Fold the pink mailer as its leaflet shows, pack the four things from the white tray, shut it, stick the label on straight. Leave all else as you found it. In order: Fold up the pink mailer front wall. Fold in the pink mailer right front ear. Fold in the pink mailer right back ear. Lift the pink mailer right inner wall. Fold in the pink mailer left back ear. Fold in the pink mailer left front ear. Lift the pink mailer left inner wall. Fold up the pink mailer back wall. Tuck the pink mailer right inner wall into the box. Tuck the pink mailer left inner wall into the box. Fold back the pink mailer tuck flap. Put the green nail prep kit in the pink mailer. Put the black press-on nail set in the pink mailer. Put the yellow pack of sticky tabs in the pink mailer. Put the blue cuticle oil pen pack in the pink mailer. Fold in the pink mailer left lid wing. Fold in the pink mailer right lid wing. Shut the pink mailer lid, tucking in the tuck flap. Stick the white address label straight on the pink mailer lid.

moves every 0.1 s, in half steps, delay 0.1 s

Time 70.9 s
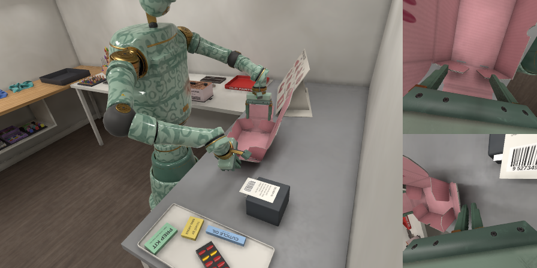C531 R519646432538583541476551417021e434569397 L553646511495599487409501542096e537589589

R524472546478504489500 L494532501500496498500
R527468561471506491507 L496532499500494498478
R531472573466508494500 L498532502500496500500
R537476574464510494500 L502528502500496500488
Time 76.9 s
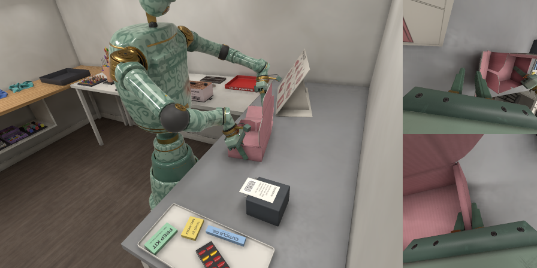C531 R531662460541590482460500408010e468583417 L567646542497584446456451425023e524586626

L494506492502502500497
L494506492500500500497
L495504493500500500497
L495504493502502500497
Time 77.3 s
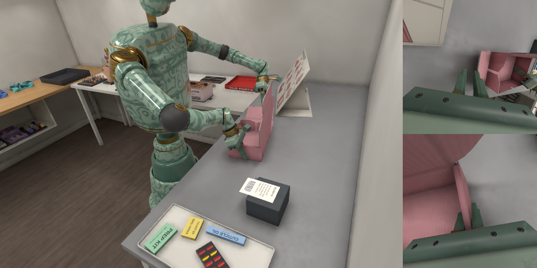C531 R531662460541590482460500408010e468583417 L567647542497584447456451425016e524586626

R502504502 L495504493502502500497
R502508502 L495504493500500500497
R502514502
R502518502
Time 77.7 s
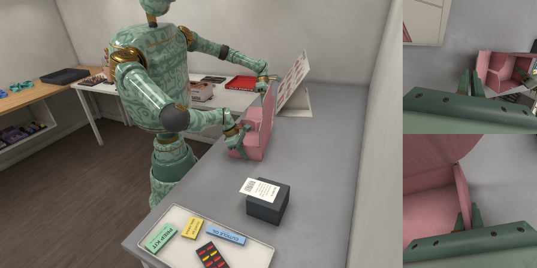C531 R531662460541590482460500408010e468583417 L567647542497585447455451425007e524586626

R502524502
Re504510509
R502524502
hold
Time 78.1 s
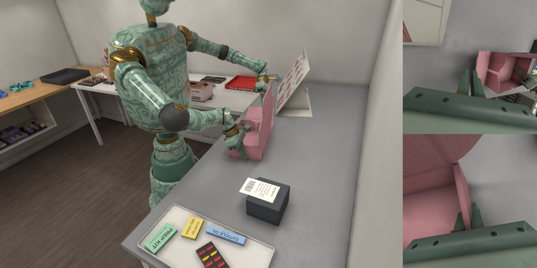C531 R531662460541590483460500408010e468583418 L567647542497585447456451425007e524586626

hold
R502516502
R502508502
hold
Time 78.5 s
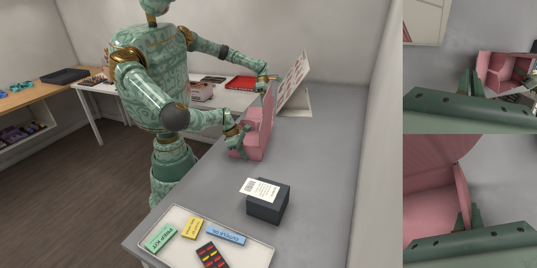C531 R531662460540590483460500408010e468583417 L567647542497585447456451425007e524586626

hold
R502508500498500498490 L503504507
R500508500 L508512518
L503522515
